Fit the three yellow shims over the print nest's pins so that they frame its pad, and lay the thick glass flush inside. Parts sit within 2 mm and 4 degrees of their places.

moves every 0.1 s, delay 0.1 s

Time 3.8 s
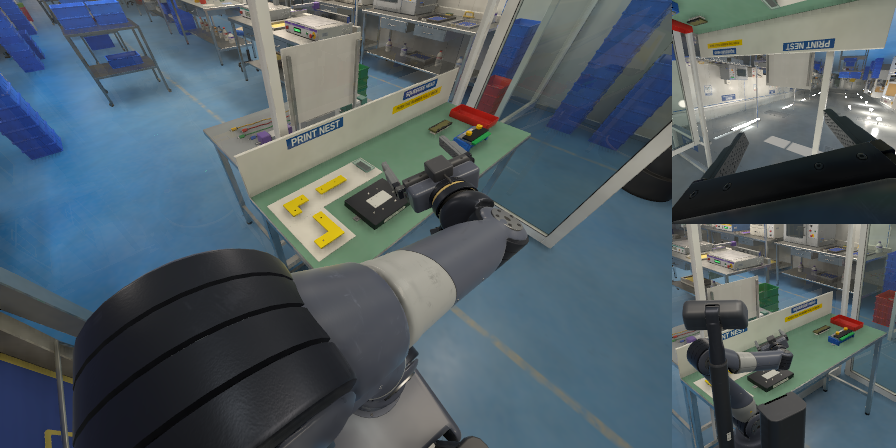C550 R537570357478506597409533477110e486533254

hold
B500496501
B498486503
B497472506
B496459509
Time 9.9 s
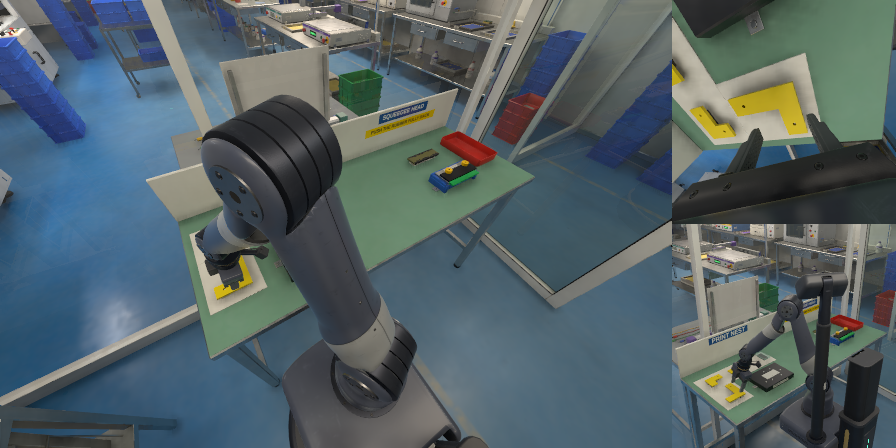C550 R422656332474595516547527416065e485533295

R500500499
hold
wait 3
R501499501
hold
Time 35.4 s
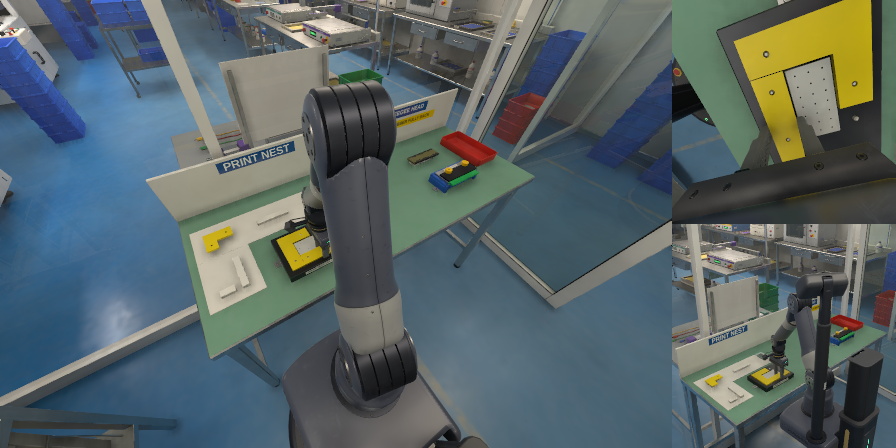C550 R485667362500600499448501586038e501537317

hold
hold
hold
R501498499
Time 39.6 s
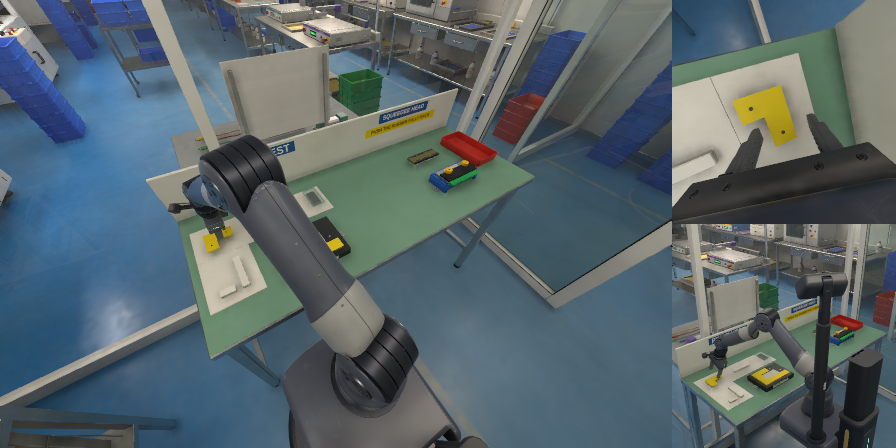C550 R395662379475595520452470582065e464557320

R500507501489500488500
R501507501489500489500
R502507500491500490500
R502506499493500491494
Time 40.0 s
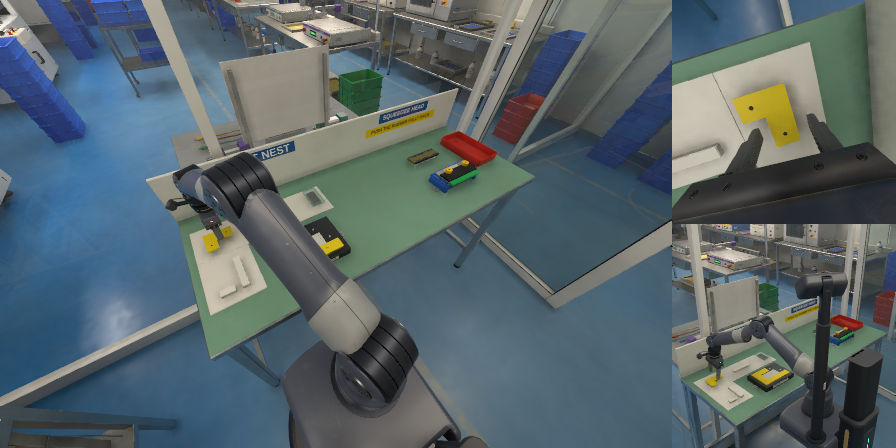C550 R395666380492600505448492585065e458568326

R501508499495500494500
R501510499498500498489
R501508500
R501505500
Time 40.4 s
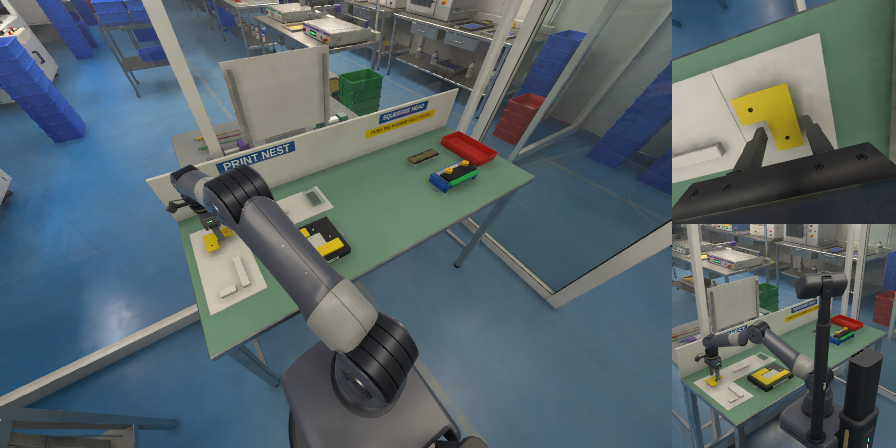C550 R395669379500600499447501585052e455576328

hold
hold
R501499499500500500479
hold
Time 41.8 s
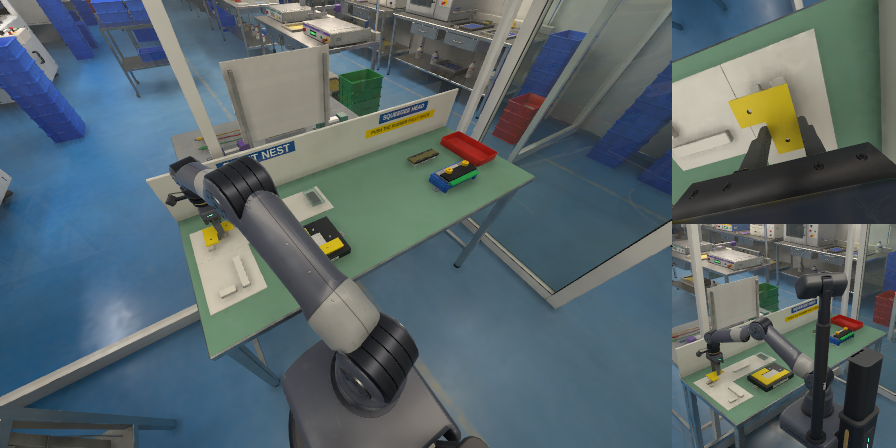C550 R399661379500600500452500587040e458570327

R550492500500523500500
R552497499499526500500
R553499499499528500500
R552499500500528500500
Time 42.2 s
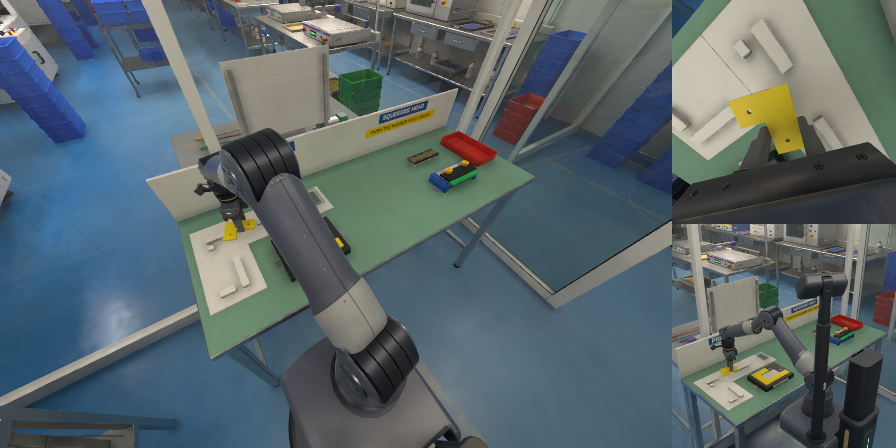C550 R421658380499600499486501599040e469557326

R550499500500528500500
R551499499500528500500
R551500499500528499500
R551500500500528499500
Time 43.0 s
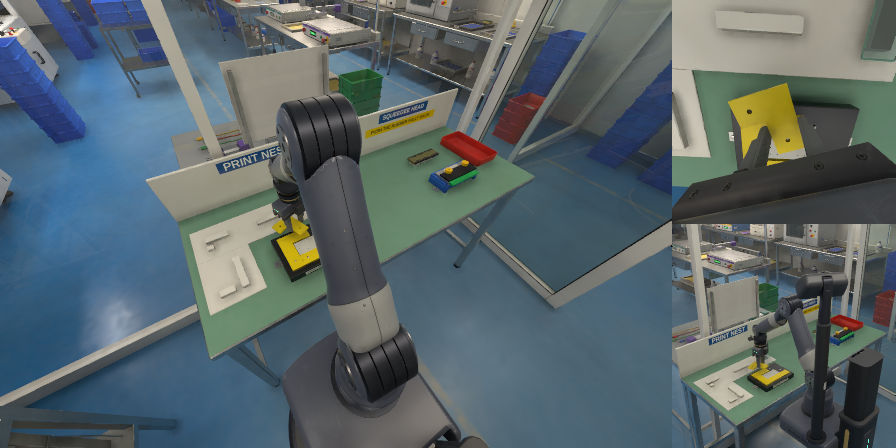C550 R465658381499600499566501575040e492543323

R546501500499521499500
R541503500500515500500
R531507500500508500500
R521511499
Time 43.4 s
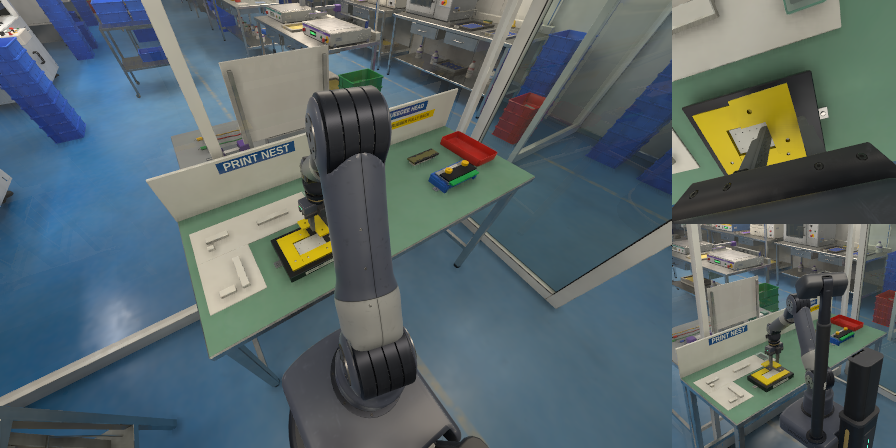C550 R484659381499600499585501553040e501540322

R511512500500501499500
R504509499
R501505499
hold
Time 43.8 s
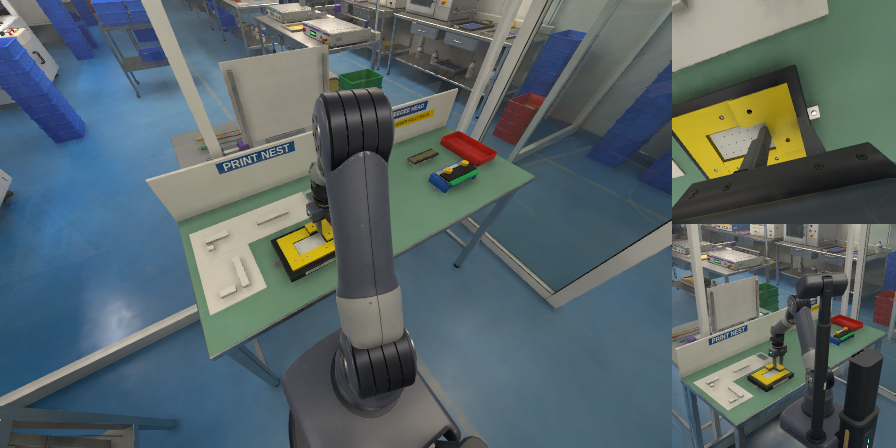C550 R488664381500600499586501551040e503542325

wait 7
R500500500
hold
hold
R500499499
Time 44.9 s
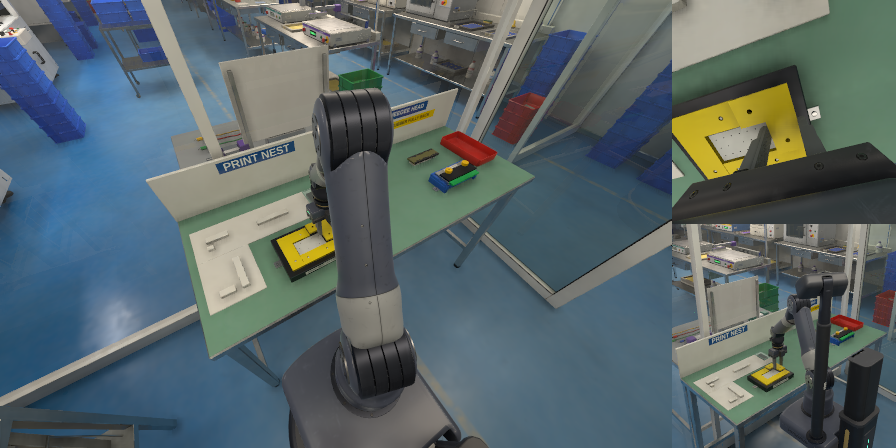C550 R488664381500600499586501551040e503542325

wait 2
R501500499
R501501499500499501500
R501503500
R501503500
R500503500501500500500
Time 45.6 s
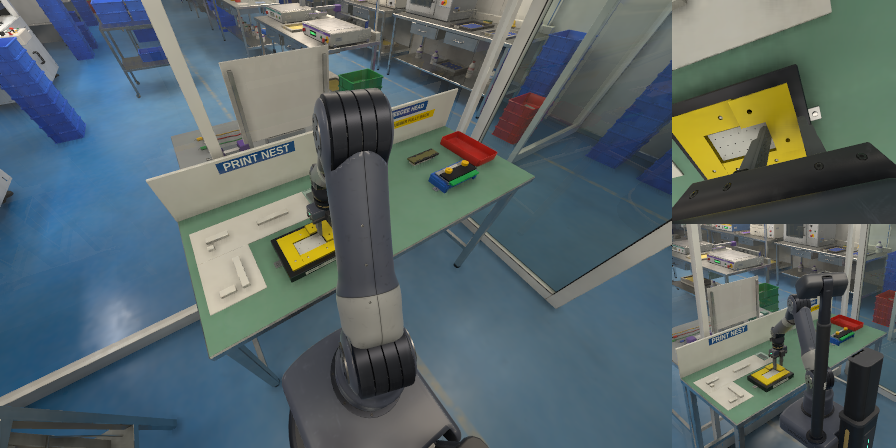C550 R488665381499600499585501552040e503542326

R500503500
R500503500
R501503499
hold
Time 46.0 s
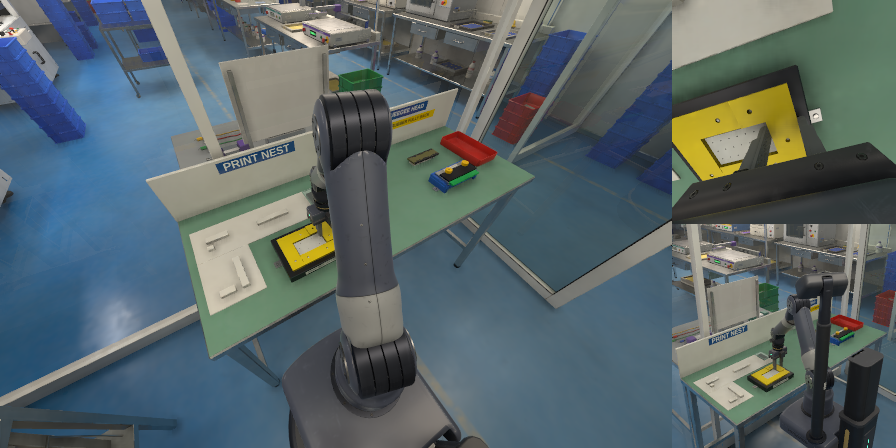C550 R488667381499600500585501552040e503543327

hold
R500500500
hold
hold
R500500499500500500512
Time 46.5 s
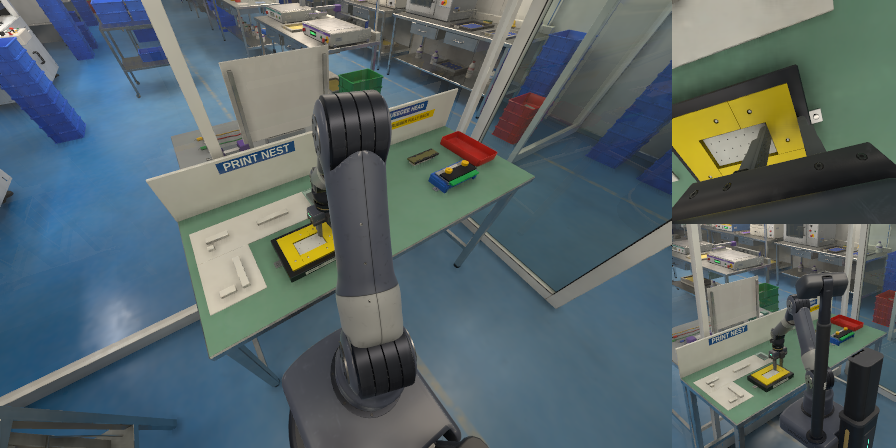C550 R488667381499600499585501552040e503543327

hold
hold
hold
R501496500
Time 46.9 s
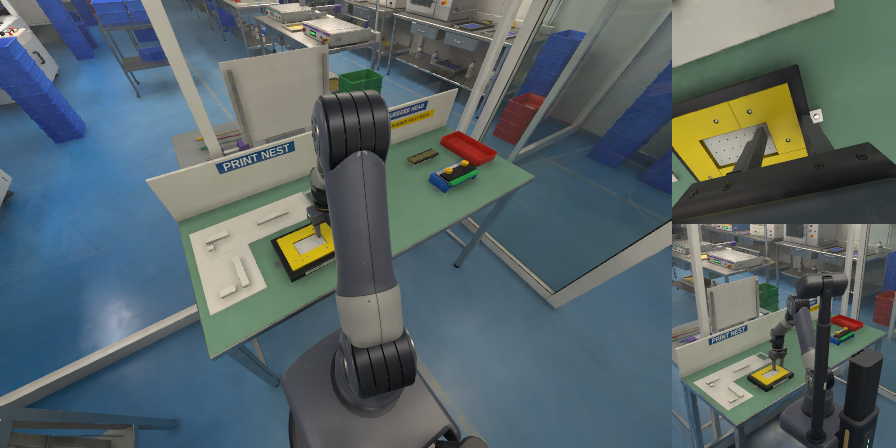C550 R488667381500600499585501552052e503543327

R501490500
R498482505502500501527
R495475516505500502500
R491476529511500503500
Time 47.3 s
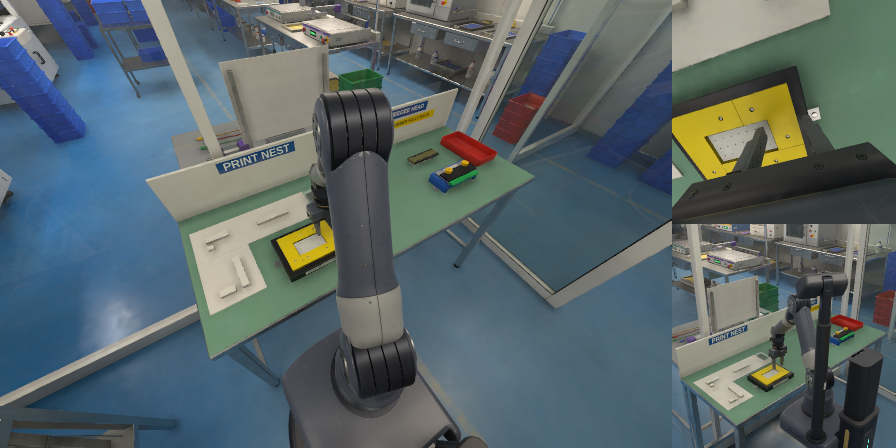C550 R488663382499600500585501552055e503542325

R487484543518500504500
R484492551521500505500
R483497553518500505500
R484501551513500504500
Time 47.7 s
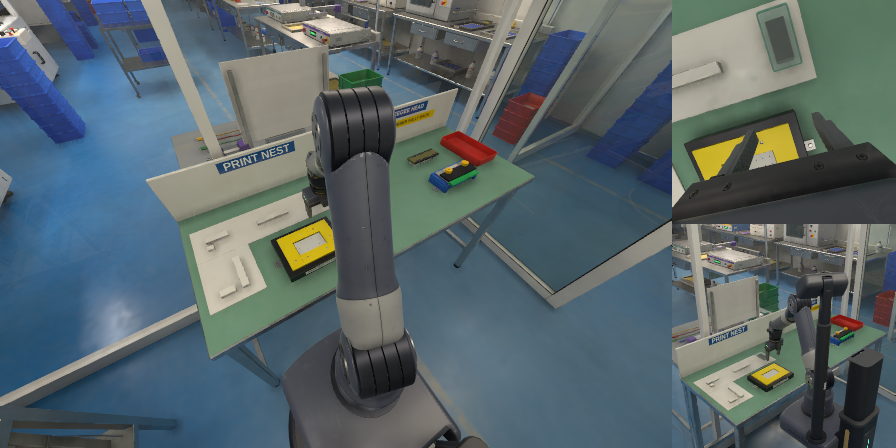C550 R482656400493597523586494551079e503541324

R485505549507500502500
R486508543503500501500
R489509534502500501500
R492508524
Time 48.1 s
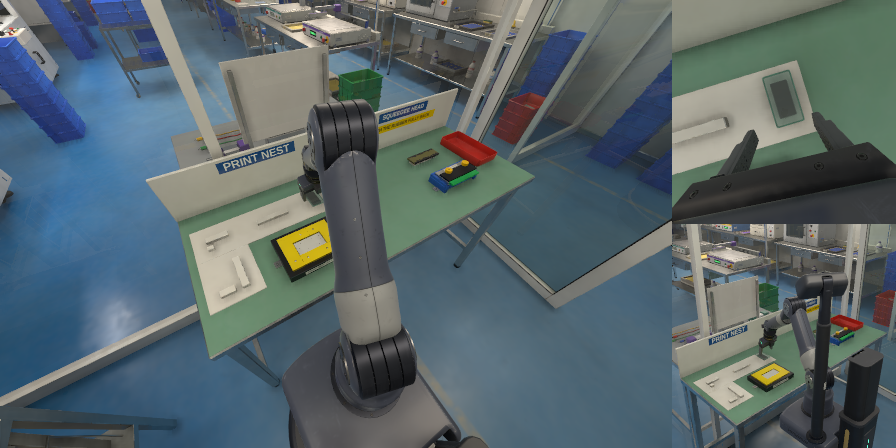C550 R475658421490593535586491550079e500550335

R495506516
R498504508501500500500
R500501502
hold
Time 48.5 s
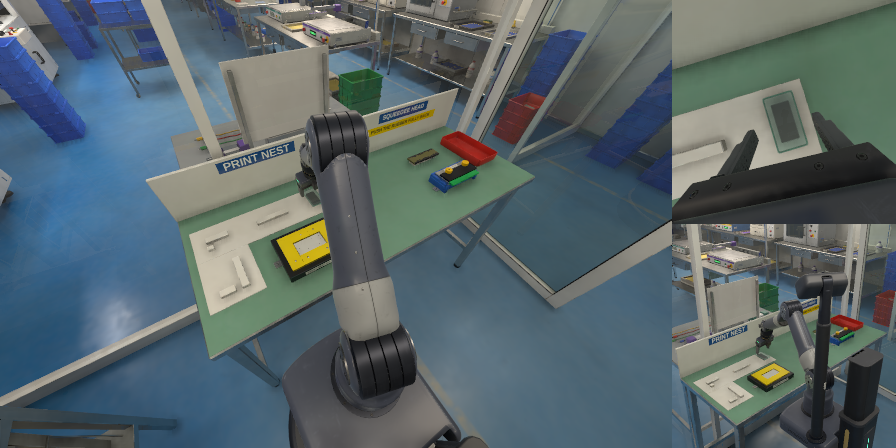C550 R473661428489593536586491550079e498556340

R500499499
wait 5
R501501501498500499500
R501504502495500499500
R500506502490500498500
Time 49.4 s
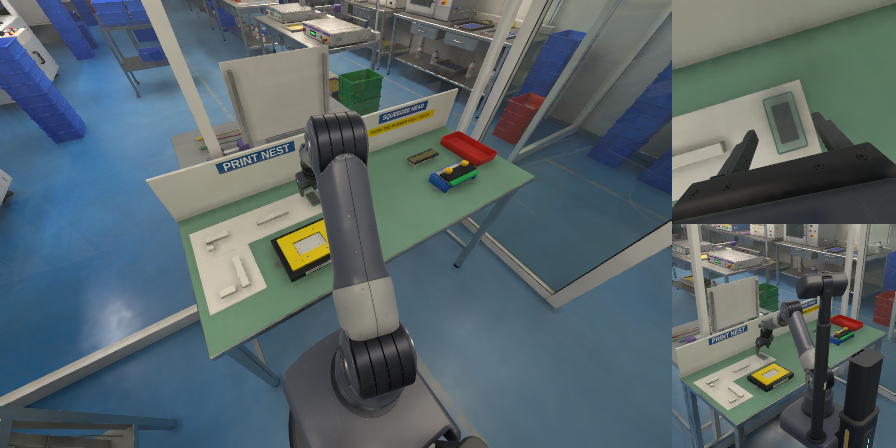C550 R473661429490593535586491550079e498557341

R501507502486500496500
R501508501485500495500
R501507500485500496500
R501507499486500497500
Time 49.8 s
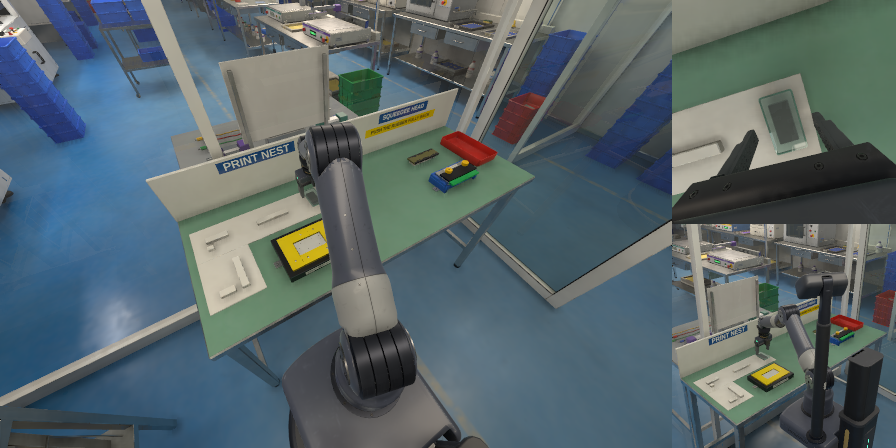C550 R473665430495598517585496552079e496565347

R501507499489500497493
R501508499493500498500
R500510499497500499493
R501509499
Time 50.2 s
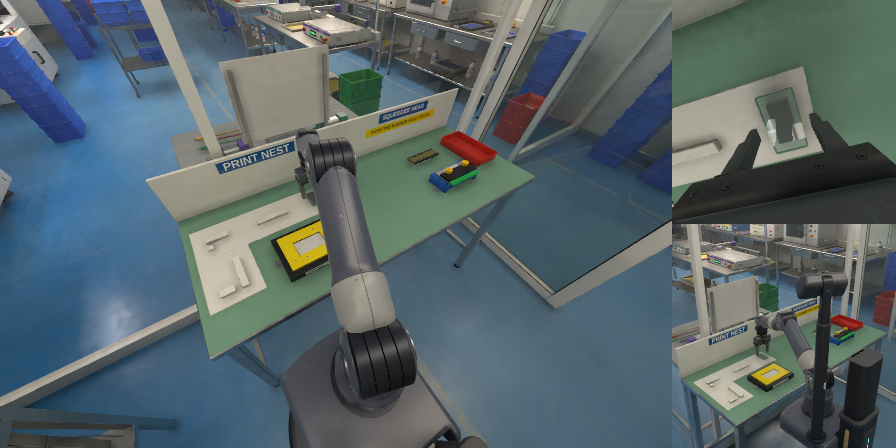C550 R473669429499600500585501552072e495576353

R500505499
hold
hold
hold
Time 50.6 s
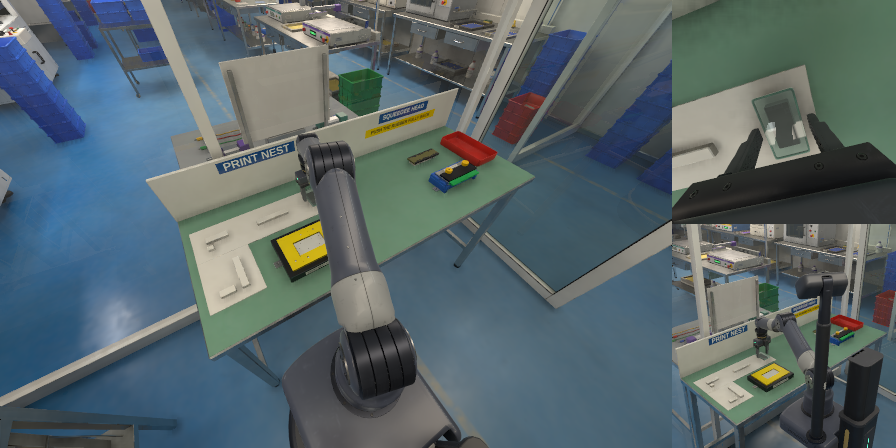C550 R473671429499600499585501552066e494578354

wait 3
R501499499500500500482
hold
hold
R500500500
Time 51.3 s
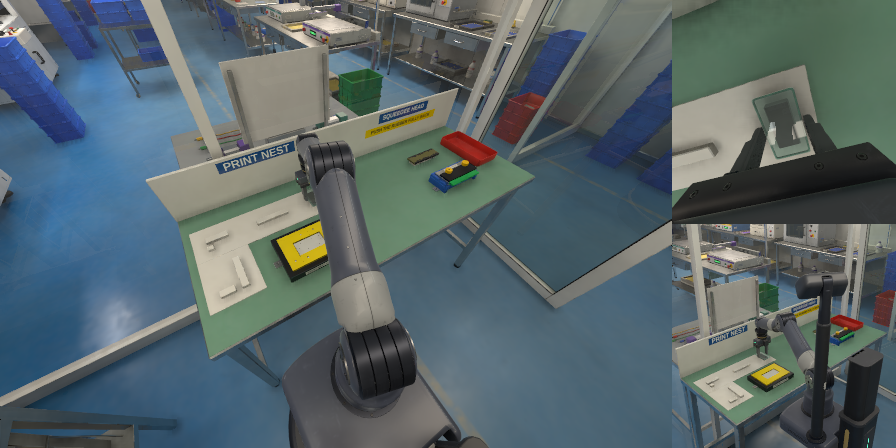C550 R473671429499600499585501552055e494578354

hold
hold
R500500499500500500490
hold
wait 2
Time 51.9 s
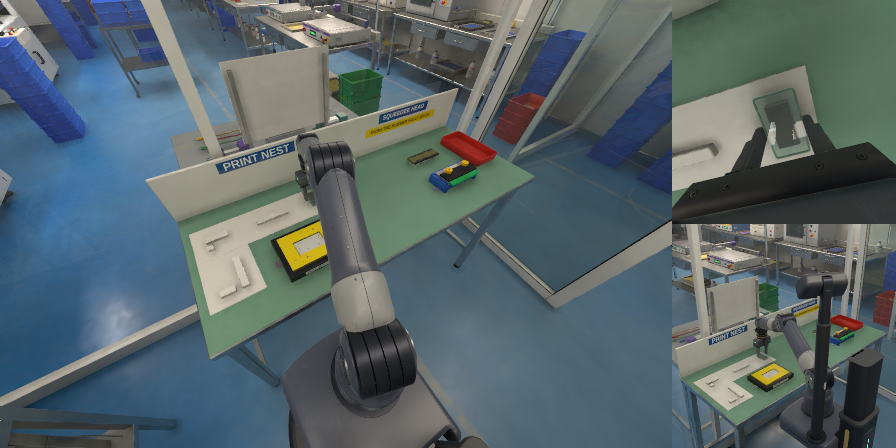C550 R473671429499600499585501552054e494578354

hold
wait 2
R501494499
R501487498
R501477494501502500500
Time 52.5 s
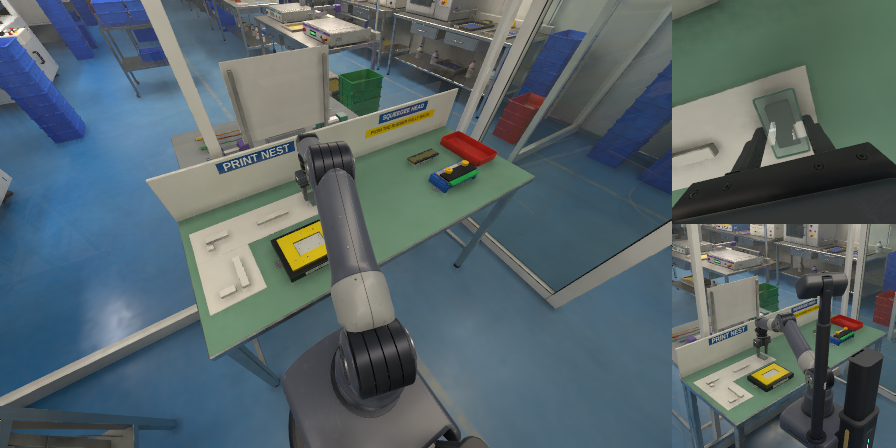C550 R473671429499600499585501552054e494577354

R501471488500506500500
R501474476500517500500
R501482464500527500500
R501490458500533500500
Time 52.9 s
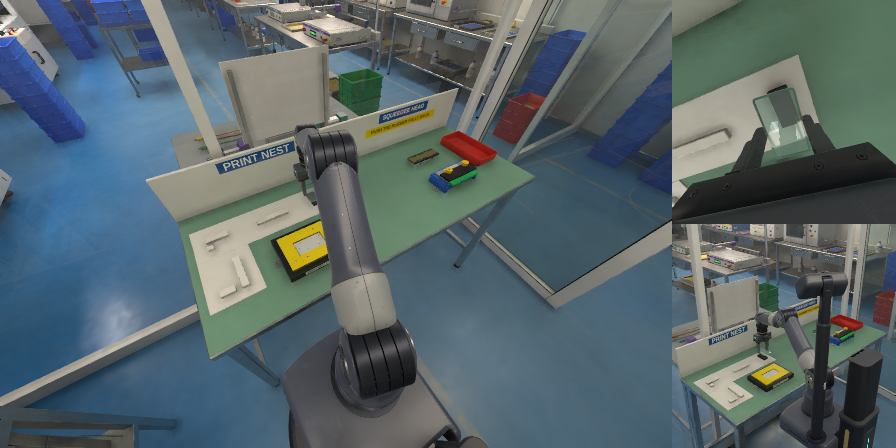C550 R473661424499600500591501541054e495567348

R501496457500535500500
R501500457500535500500
R501500456500536501500
R502499456500536501500
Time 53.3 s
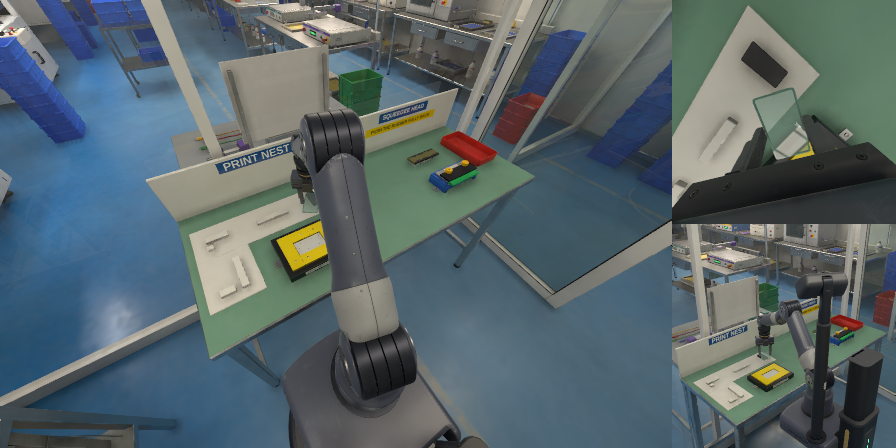C550 R473658406500600500600500490054e496553337

R502499456499536500500
R501499457499535500500
R501500458500534500500
R501501461500530500500
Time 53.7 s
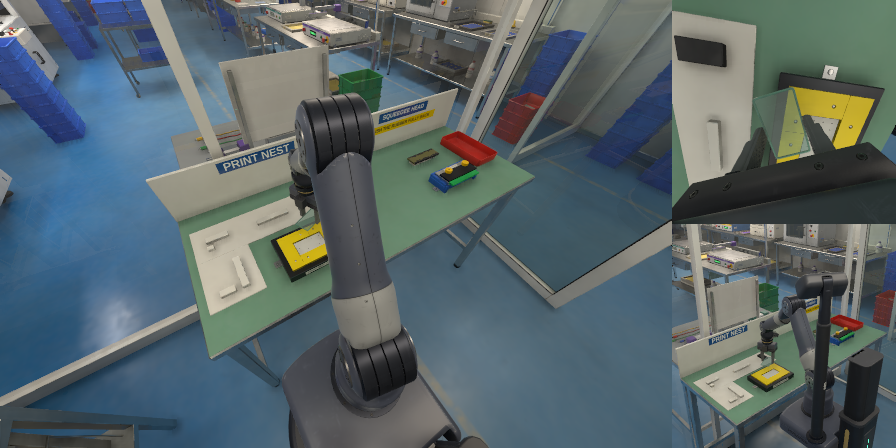C550 R474658387500600500580500440054e497543326

R501504465500524500500
R501509473500514500500
R501513481499506500500
R501513490
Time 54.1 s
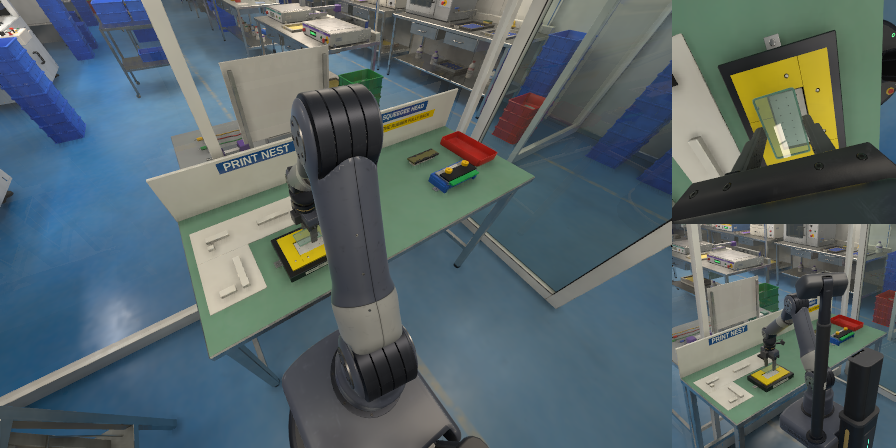C550 R474660372500600500554500416054e498539318

R500510497
R500505500
hold
hold
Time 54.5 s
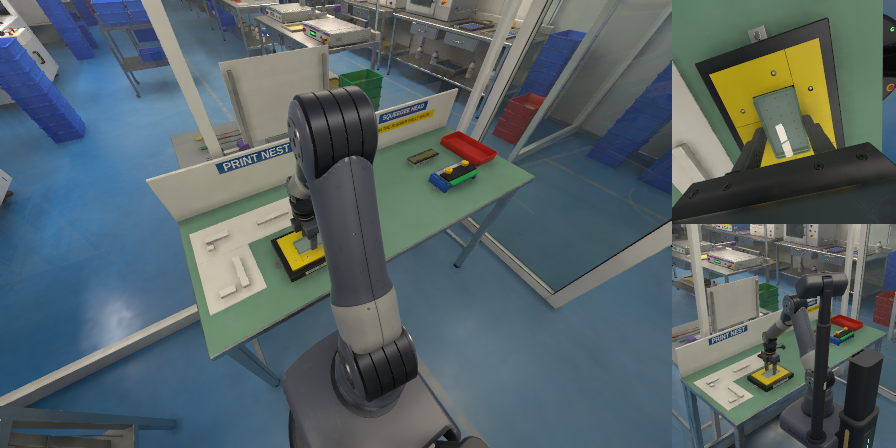C550 R475665369500600499553499415054e497540320

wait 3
R501500499501501501500
R501501499
R500502500
R500503500
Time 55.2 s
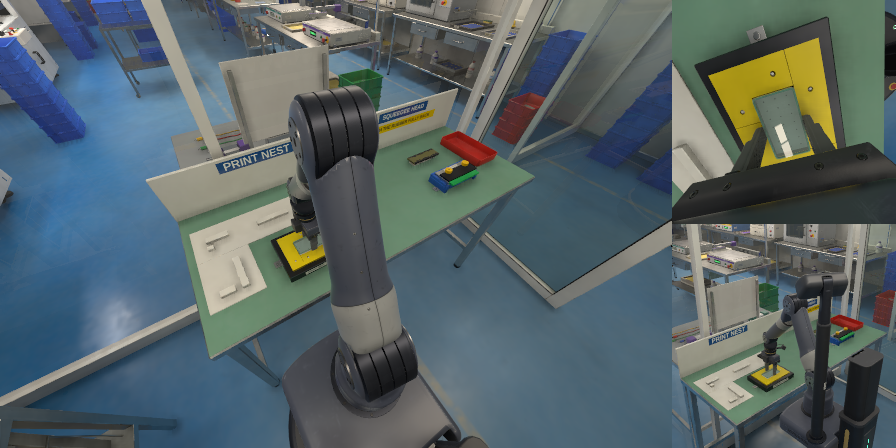C550 R475665369499600500552500414054e497540319

hold
R501501499
hold
hold
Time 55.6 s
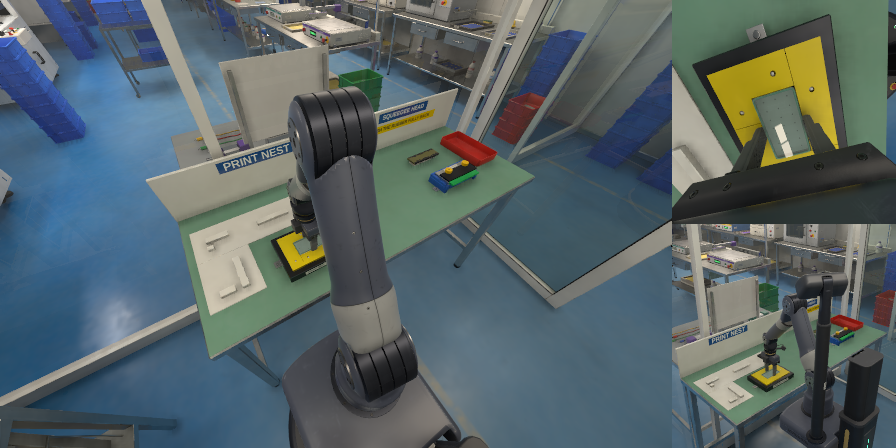C550 R475666369499600500552500414054e497540320

hold
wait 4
R500500500500500500512
hold
hold
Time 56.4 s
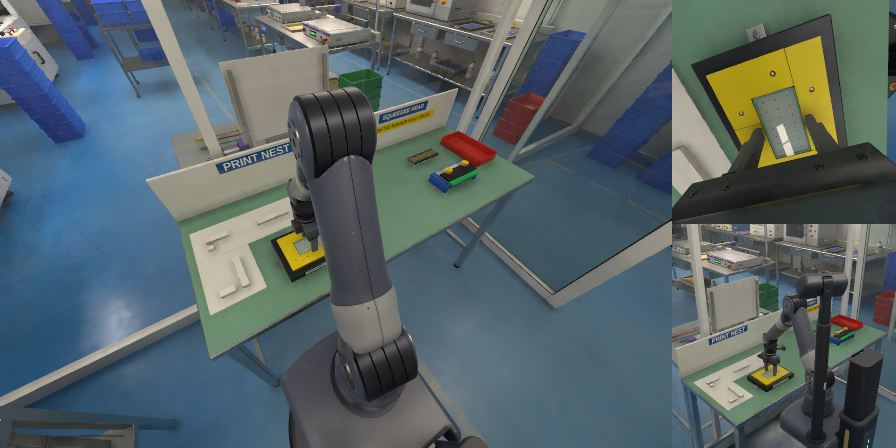C550 R475666369499600500552500414064e497540320

hold
R501497499
R501492499
R501484499501500500519
